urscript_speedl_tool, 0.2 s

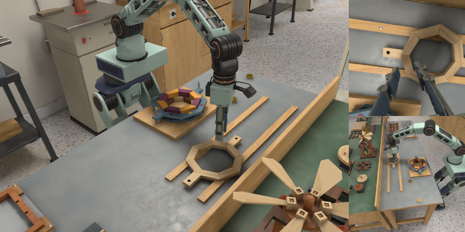R 119 585 762, -1 100 0, -33 0 -94, 38. Base. Camera 662, -3 56 83, 100 5 0

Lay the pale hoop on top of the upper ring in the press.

speedl(in_tool([0.000, 0.000, 0.000, 0.00, 0.00, 0.00]), a=5)
rq_move(185)
set_base([0.000, 0.000, 0.00])
